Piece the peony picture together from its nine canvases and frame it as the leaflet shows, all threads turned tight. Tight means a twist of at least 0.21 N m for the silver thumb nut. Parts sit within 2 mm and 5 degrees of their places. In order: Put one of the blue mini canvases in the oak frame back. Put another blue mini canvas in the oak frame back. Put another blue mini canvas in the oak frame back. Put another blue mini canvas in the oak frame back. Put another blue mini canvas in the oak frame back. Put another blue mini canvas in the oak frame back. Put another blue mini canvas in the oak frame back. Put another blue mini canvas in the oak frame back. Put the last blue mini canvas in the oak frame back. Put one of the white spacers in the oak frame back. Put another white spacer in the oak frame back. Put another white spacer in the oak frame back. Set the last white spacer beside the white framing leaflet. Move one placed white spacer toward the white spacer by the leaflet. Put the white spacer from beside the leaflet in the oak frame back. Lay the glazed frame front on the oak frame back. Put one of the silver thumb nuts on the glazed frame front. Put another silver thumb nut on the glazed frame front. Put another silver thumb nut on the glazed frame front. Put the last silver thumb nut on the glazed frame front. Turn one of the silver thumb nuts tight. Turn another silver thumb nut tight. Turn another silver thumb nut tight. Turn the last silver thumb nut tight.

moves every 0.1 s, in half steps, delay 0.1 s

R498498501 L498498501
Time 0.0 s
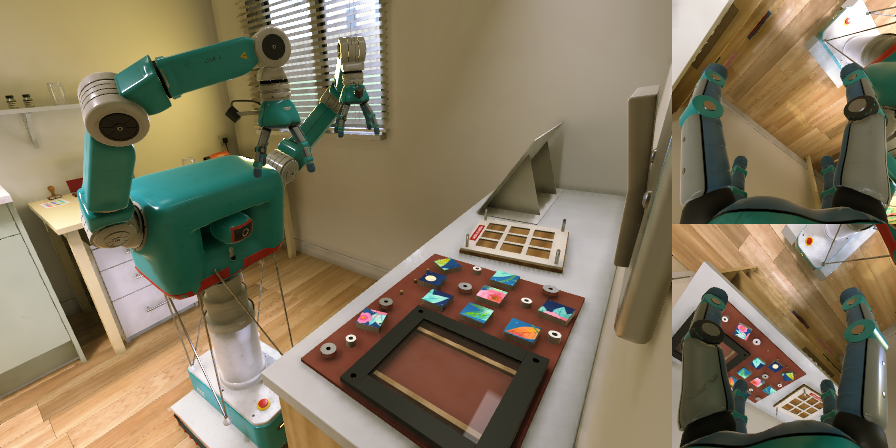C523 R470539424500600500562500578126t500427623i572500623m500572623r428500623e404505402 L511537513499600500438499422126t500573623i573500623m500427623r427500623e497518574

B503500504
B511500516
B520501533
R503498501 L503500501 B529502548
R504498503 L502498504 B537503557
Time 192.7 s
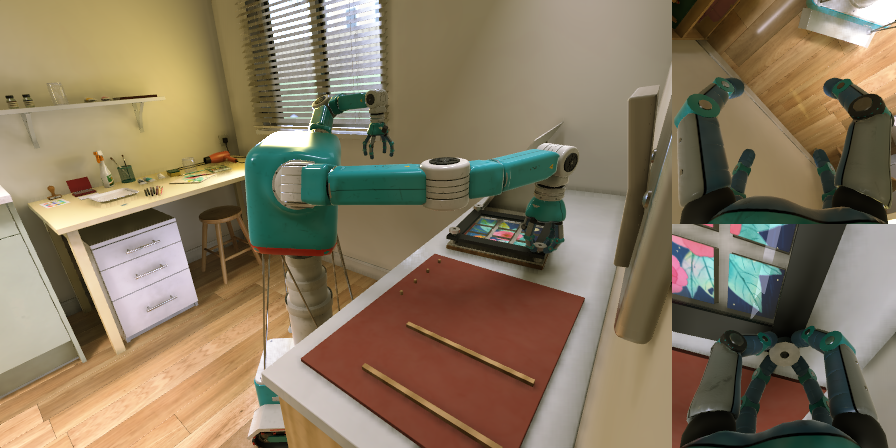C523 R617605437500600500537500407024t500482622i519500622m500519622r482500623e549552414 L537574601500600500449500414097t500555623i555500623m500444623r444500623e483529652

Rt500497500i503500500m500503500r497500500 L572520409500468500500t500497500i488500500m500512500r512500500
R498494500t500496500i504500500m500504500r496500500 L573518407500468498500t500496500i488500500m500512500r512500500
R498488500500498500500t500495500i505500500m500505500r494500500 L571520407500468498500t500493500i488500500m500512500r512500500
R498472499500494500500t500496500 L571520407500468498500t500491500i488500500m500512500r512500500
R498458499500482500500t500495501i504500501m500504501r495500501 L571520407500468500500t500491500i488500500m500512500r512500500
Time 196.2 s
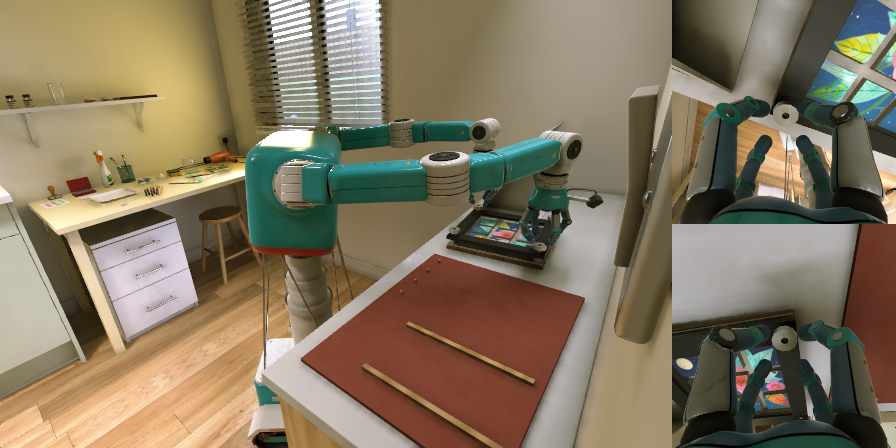C523 R617598437499600500400499505042t500472623i528500623m500528623r472500623e549550415 L608598515500600501550500413041t500528623i528500623m500473623r472500623e554549562

R496496499
hold
hold
hold
R498506500501484498500 L498506499498498500500
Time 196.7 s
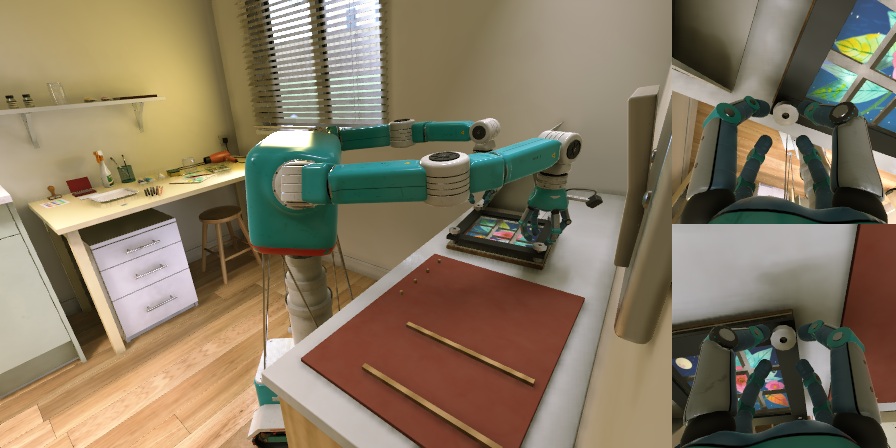C523 R617598437499600500400499505042t500472623i528500623m500528623r472500623e549550415 L608598515500600501550500413041t500528623i528500623m500473623r472500623e554549562

R496516501501470498500 L498514499498496500500
R496520501500472498500 L498518499500496500500
R499520502500480500500t500504500i495500500m500496500r504500500 L498520499t500495500i496500500m500504500r504500500
R498518500500490500500t500512500i488500500m500488500r512500500 L498518500t500487500i488500500m500512500r512500500
R498514500t500512500i488500500m500488500 L498512500i488500500m500512500r512500500
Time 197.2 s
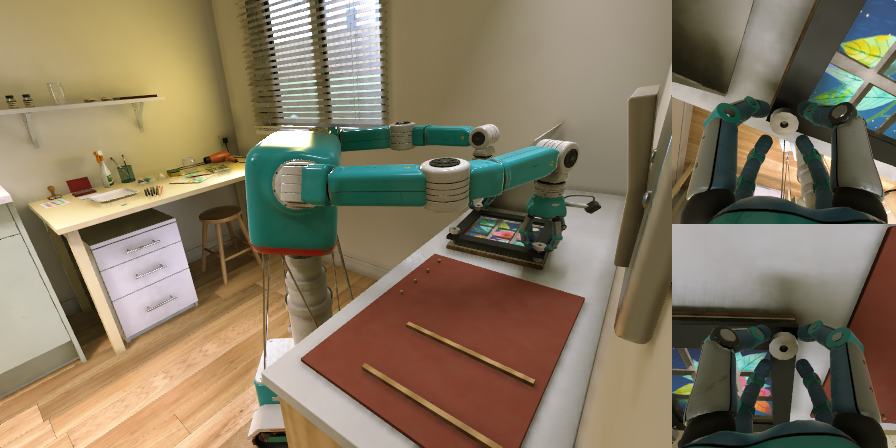C523 R617603438500600500401500485038t500474623i526500623m500526623r474500623e549553413 L608603514500600500552500414038t500525623i526500623m500474623r474500623e554551563

Rt500502499i496500499m500497499r503500499 L498504500t500497499i495500499m500504499r505500499
R498500499t500504497i492500496m500494497r506500497 Lt500495496i493500496m500507496r508500496
Rt500509494i486500492m500488493r512500493 Lt500490494i487500493m500513493r513500493
Rt500511495i484500492m500485493r515500493 Lt500488495i486500493m500514493r514500493
Rm500487494 Lt500490495
